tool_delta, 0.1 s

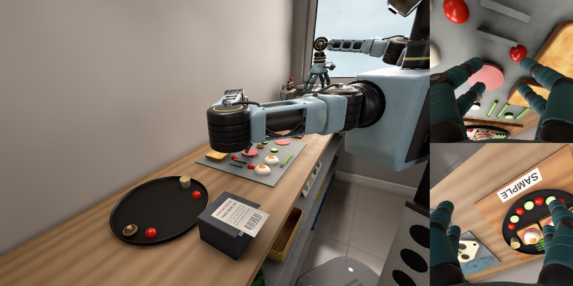R 534 199 1096, 0 100 0, -94 0 -35, 112, tips 19 -66 131, 19 66 131, -19 66 131, -19 -66 131. L 78 352 762, 8 97 23, -94 0 34, 44, tips 19 30 131, 19 -30 131, -19 -30 131, -19 29 131. Base. Camera 418, -3 39 92, 100 8 0

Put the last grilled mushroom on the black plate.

R500500500500500500500 L438471517500494498499t500500500i500500500m500500500r500500500 B500500500
